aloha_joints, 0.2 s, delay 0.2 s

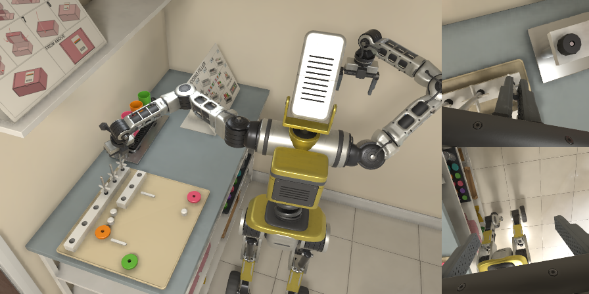R joints 144 40 -112 101 -48 98 -124, 366 -170 415, 0 0 -100, 0 -100 0, 110. L joints 85 50 101 90 -65 -81 -88, 60 722 130, 21 30 -93, 83 -56 0, 9. Torso joints 427. Base. Camera -911 76 1250, 70 15 -70, 23 -97 2
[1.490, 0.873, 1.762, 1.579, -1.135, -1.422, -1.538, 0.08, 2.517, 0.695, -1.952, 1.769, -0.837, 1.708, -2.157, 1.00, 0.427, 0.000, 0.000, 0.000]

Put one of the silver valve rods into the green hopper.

[1.557, 0.858, 1.518, 1.598, -1.186, -1.595, -1.453, 0.00, 2.517, 0.695, -1.952, 1.769, -0.837, 1.708, -2.157, 1.00, 0.427, 0.000, 0.000, 0.000]
